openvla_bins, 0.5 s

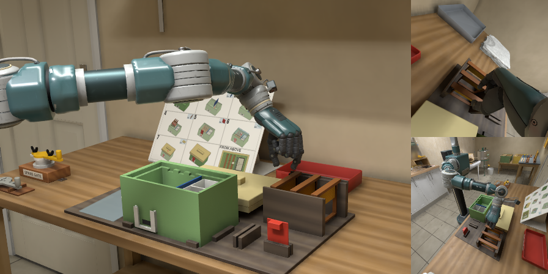R 193 63 1341, 3 97 24, 81 12 -58, 18, tips 15 24 124, 15 70 125, 6 44 75, -10 40 66, -21 39 60. Base. Camera 553, -4 -97 -25

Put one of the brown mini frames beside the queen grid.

131 139 132 128 130 129 48 128 128 128 128 128 128 128 128 128 128 128 128 128 128 128 128 128 128
